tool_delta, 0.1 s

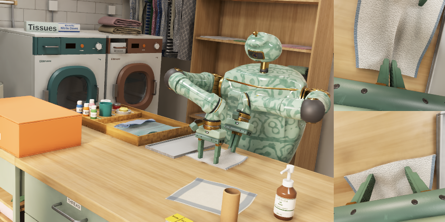R 199 528 1546, 0 100 -1, -72 0 70, 66. L 307 521 1657, -24 94 -25, -73 0 68, 5. Base. Camera 545, 2 22 97, 100 -8 0

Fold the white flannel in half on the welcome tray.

R500500504500500500500 L501500501500500500499 B500500500
